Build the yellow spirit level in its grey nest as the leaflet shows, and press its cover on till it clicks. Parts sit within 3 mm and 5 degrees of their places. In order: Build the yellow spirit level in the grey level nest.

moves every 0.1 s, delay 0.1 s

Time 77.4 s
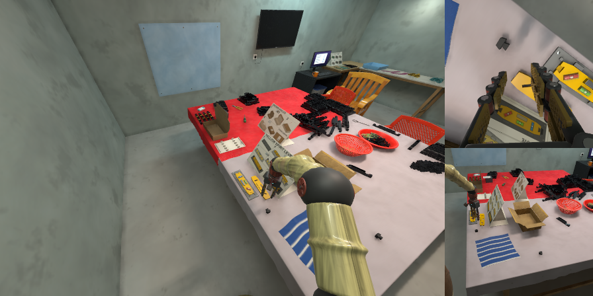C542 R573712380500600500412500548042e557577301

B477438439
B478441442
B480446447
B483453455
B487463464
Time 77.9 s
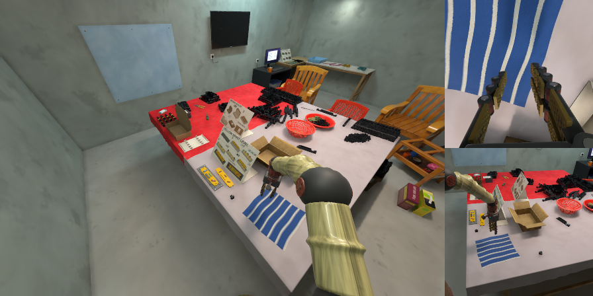C542 R571712382500600500412500548042e556578302

B492475476
B496488488
B502494494
B509493490
B517487483
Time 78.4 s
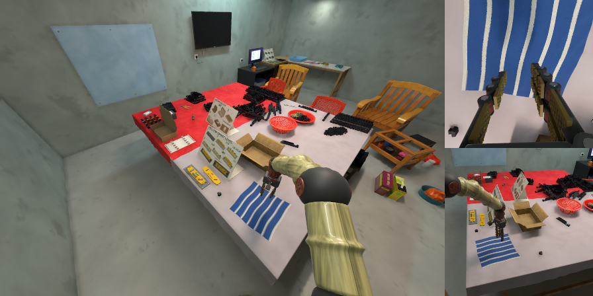C542 R572712382500600500412500548042e560578300

R505498497500500501500 B524481475
B530475469
B533472464
B534471463
B534472463
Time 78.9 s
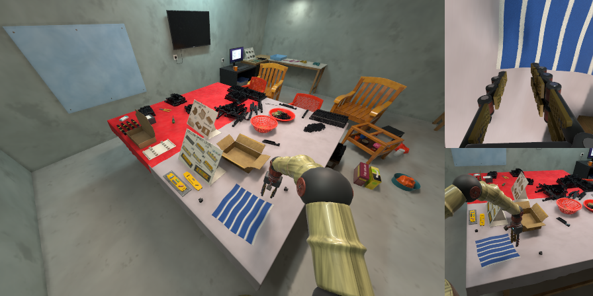C542 R573712381500600500412500548042e557578299

B532473466
B527477471
B521483478
B513489486
R498498499 B506495494
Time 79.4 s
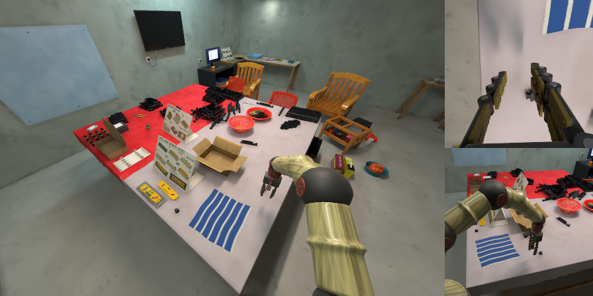C542 R571712381499600500412500548042e557577298

hold
hold
hold
hold
hold
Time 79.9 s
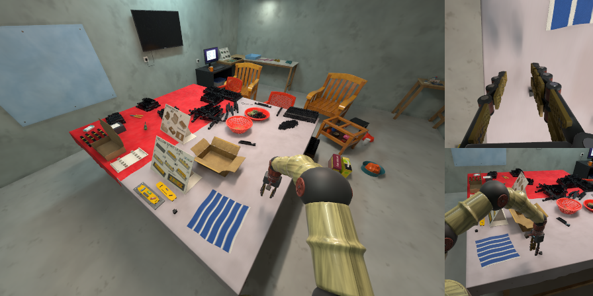C542 R572712382500600500412500548042e561577299

hold
hold
R502501512
R505505526
R507511539
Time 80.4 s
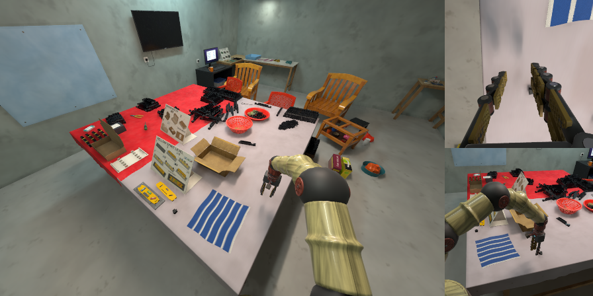C542 R573713386500600500412500548042e561579301

R508513544
R508512542501499500500
R507510536
R505508527
R503506519
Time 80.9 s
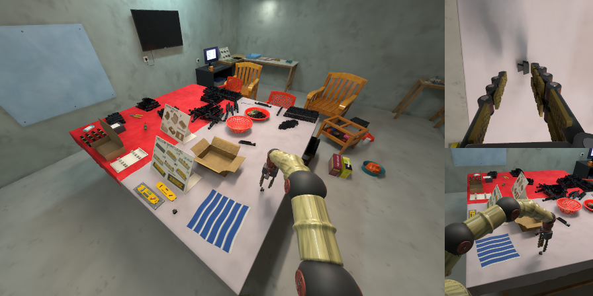C542 R576720405500600499412500547042e563598313

R502502510
hold
hold
hold
hold
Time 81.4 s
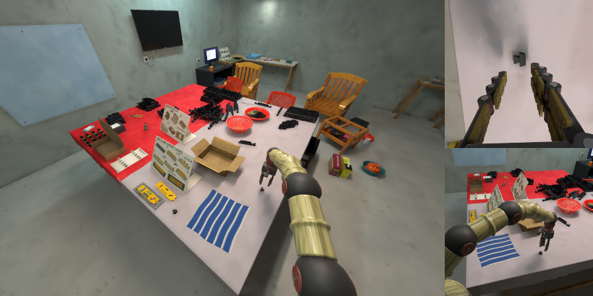C542 R577721410500600500412500547042e563604316

hold
R496507494
R493515489
R493522488500501500500
R496523493
R499520497
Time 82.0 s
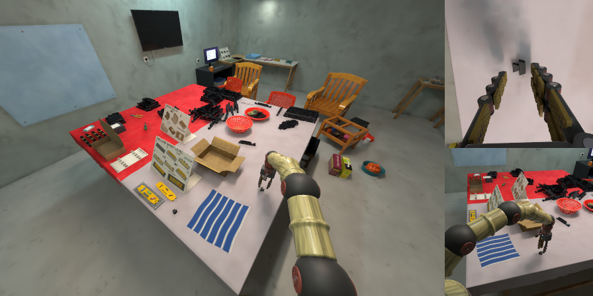C542 R575727407500600500412500548042e563604316

R500515498
R501506499
hold
hold
hold
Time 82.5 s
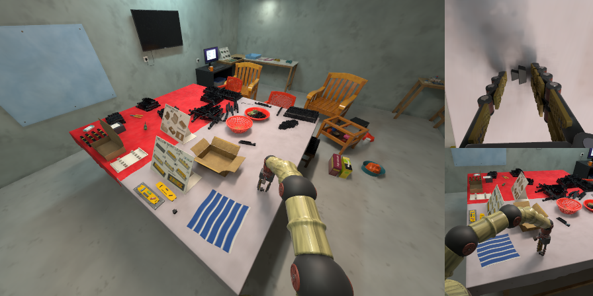C542 R575734407500600500412500548042e563609317

R500498498500500500477
hold
R500498498
hold
hold
hold
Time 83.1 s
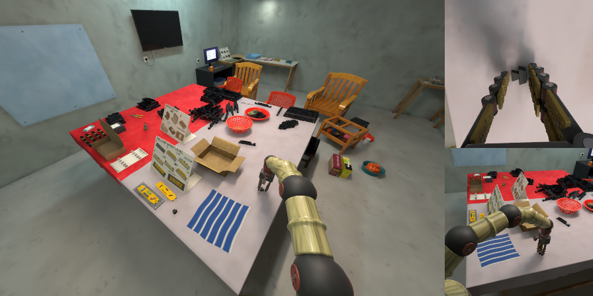C542 R575734406500600500412500548030e563609317

hold
hold
hold
R500498499500500500490
R500497499
R500489498
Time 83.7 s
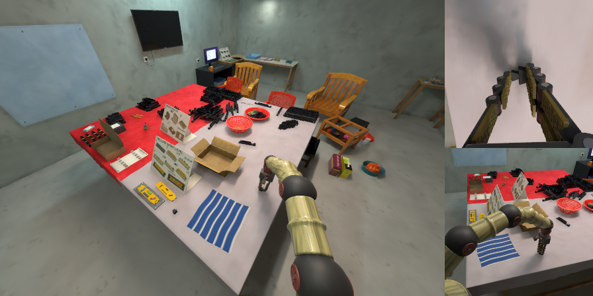C542 R575734406500600500412500548025e563609317

R500479497500501500500
R500467493500508500500
R500460485500516500500
R500461470500526500500
R500467457500532500500
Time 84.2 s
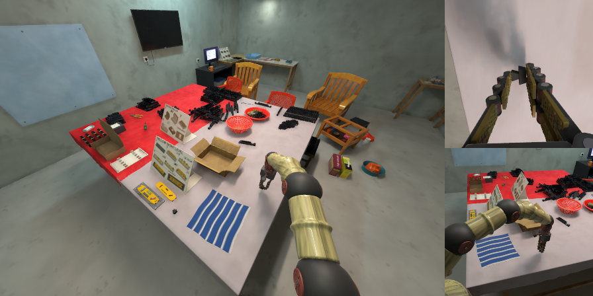C542 R574723403500600500418500558025e562599313

R500474453499533500500
R500477458499530500500
R500483467498524500500
R500488476499517500500
R501494486499509500500
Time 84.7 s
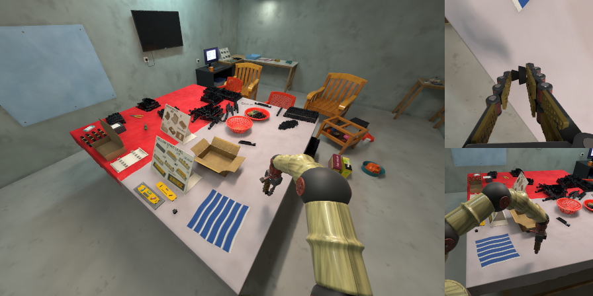C542 R574710384500600501459499591025e561578300

R501497494
hold
hold
R500498498500500500500
B496504503
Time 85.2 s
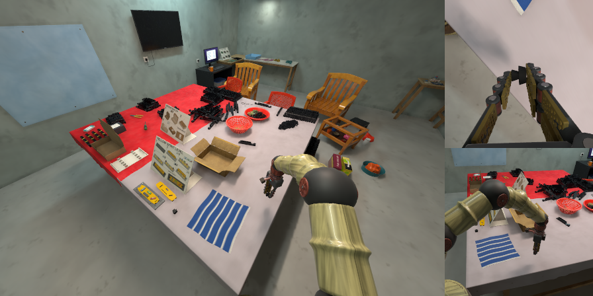C542 R574709381500600500466500594025e561576298

B488510510
B480517517
B472523523
B466528528
B461532531
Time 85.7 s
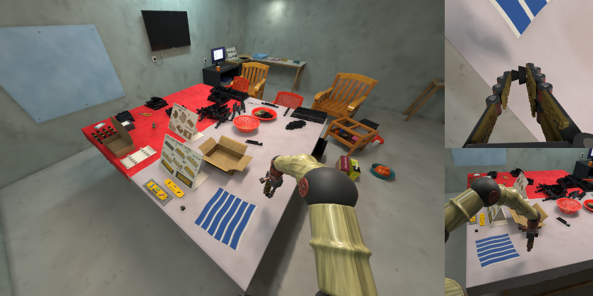C542 R573709380500600500466500594025e559575297

B459534533
B458534534
B460533533
R502498499 B464530530
B470525525
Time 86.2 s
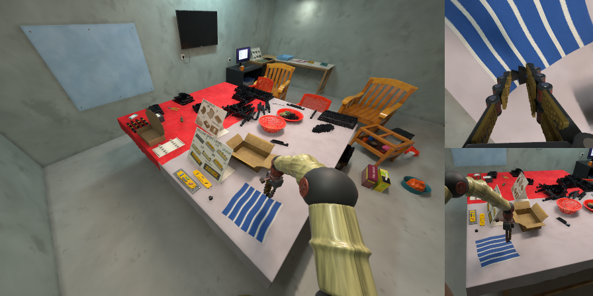C542 R575709380501600500466500594025e562576298

B477519519
B486512512
B494506506
B502507505
B507515511
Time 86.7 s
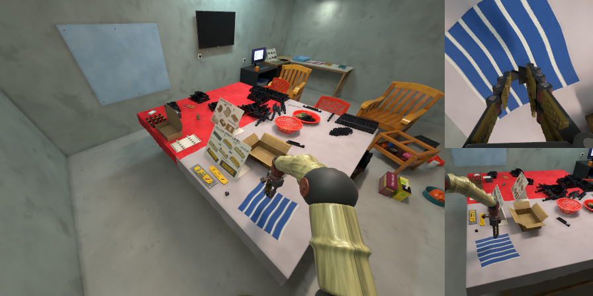C542 R576709381501600500466500594025e563576298

B512525519
B516535527
B520544535
B522552541
B524558545
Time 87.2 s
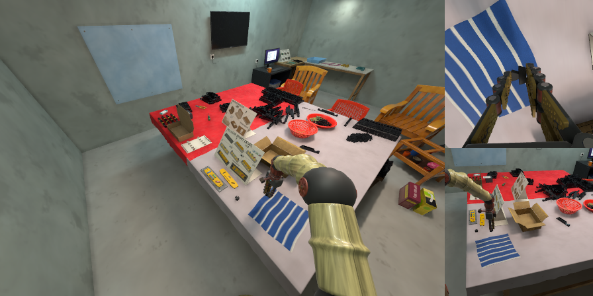C542 R574709382500600500466500594025e560576299

B526562547
B526564549
B526564550
B526562549
B524559546
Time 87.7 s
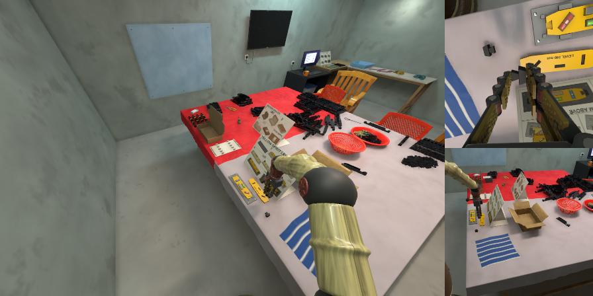C542 R574710380500600500466500594025e561576297

B522554541
B519546536
B516537529
B512528522
B508518513
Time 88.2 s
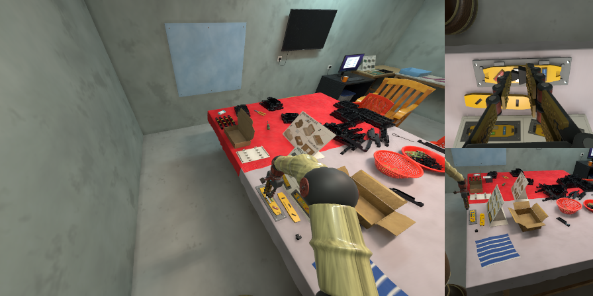C542 R575709379501600500466501594025e562575296

B503507506
hold
hold
hold
hold
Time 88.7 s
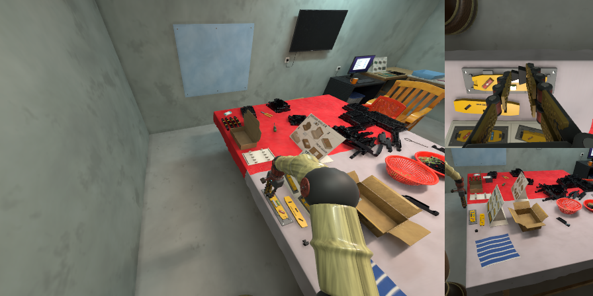C542 R575709380500600500466500594025e561575298

R505505513
R511511525500501500500
R517519536500502500500
R518523541501503500500
R517523539501503500500
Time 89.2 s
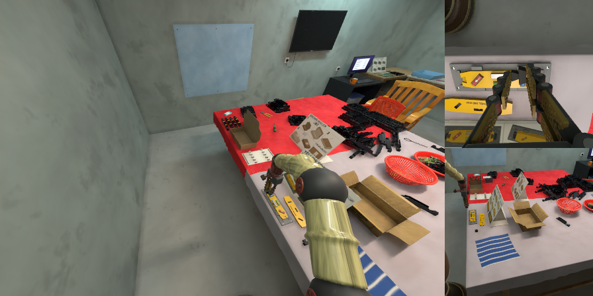C542 R579714390500600499468501595025e564585305

R513522532
R508520519502501500500
R504518508
R501510501
R500503498
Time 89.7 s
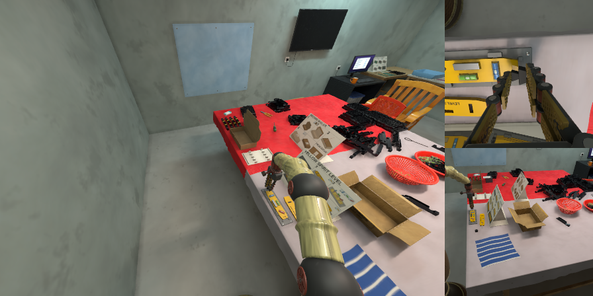C542 R584726404500600499471501596025e567603314

hold
hold
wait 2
R500498499
R499497499
hold
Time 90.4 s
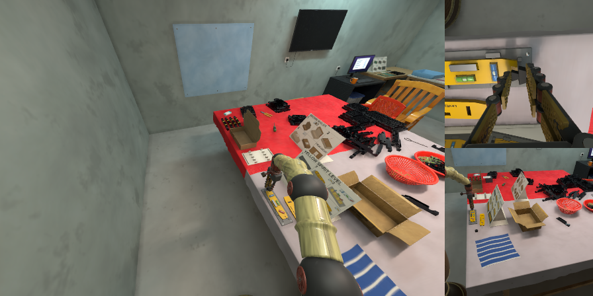C542 R584728404500600500471500596025e567604315

hold
hold
hold
R500500498
R500502497
R500503497
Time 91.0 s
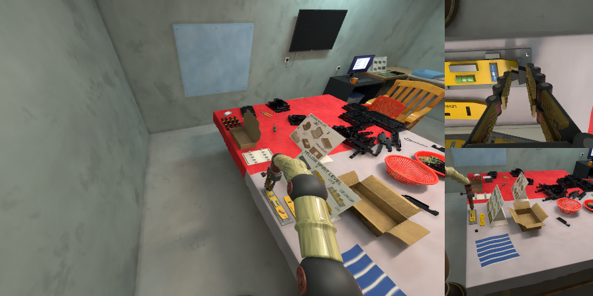C542 R584728404500600500471500596025e567604315

R500503498
R500503498500499500500
R500503498
R500503499
R500503499
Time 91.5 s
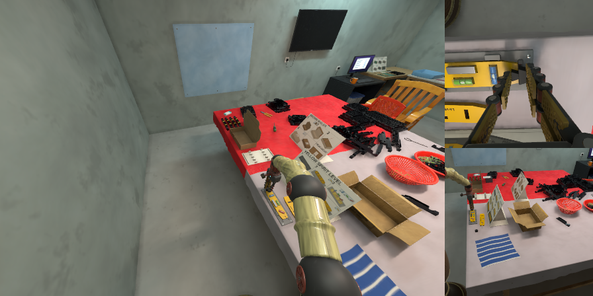C542 R584731404500600500470500595025e567605315

R500503498
R500503498
hold
hold
R500500498500500500510
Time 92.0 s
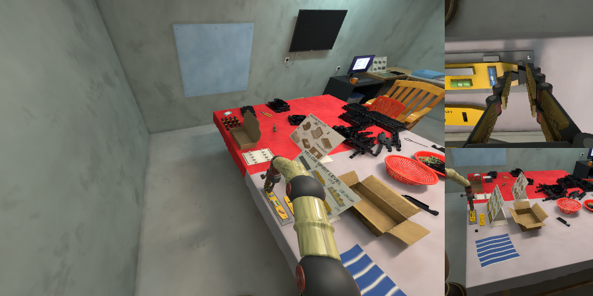C542 R584732404500600500470500595025e567607316

R500500498500500500504
hold
hold
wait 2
R501496499
R501489499
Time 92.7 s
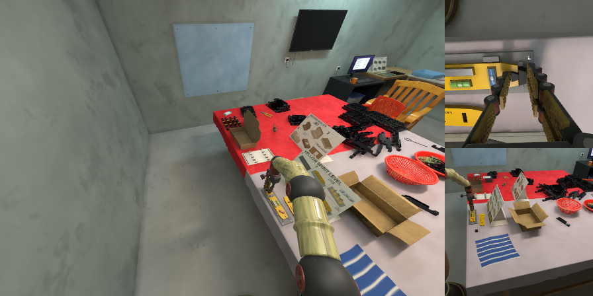C542 R584733404500600500470500595029e567607316

R501480497500500500513
R504470490
R509467479500501500500
R516472466501502500500
R521483454500503500500
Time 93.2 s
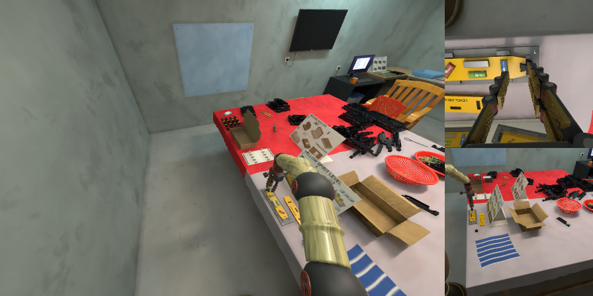C542 R586721398500600500471500596037e568597311

R523490448499503500500
R524493448499503500500
R523495447499503500500
R523496447499503500500
R524496447499503500500
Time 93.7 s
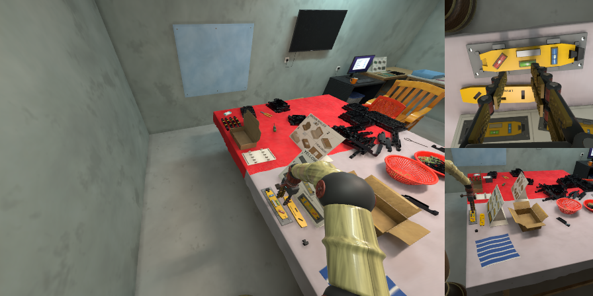C542 R598718372500600500476500597042e573580298

R524498447499503500500
R524500447
R523501448499502500500
R523502448500503500500
R523503448500503500500
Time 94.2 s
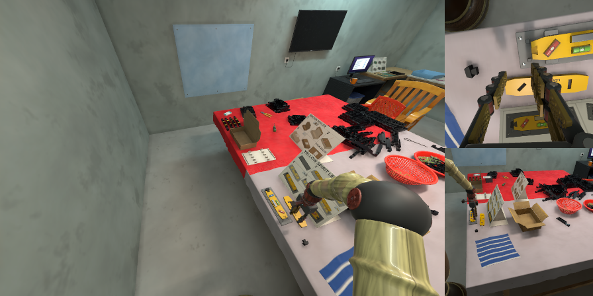C542 R610718346500600500480499598042e580571284

R521504453499503499500
R519504459
R515503468499501499500
R510503476499501500500
R505501487
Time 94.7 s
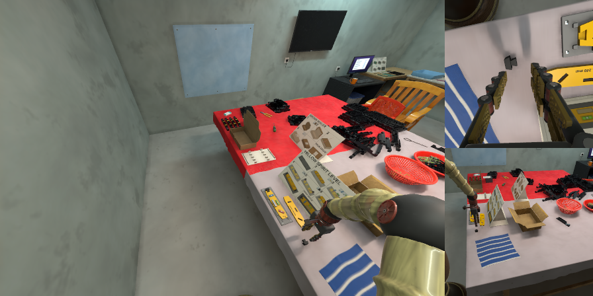C542 R620721325500600500484500599042e586567274

hold
hold
hold
hold
R499508497500495500500
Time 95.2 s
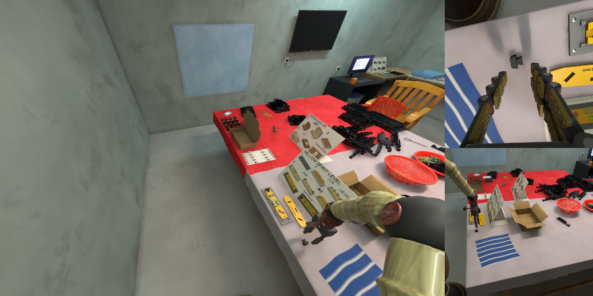C542 R621722323500600500485500599042e587567273

R498518496500491500500
R497524496500490500500
R499522498501492500500
R499518498
R500512499
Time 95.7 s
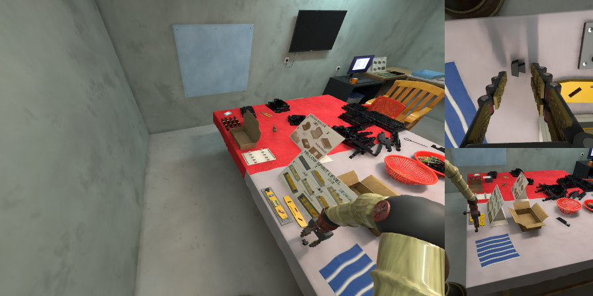C542 R620732322500600500471500596042e589572277

R500506498
hold
R500499499
hold
hold
hold
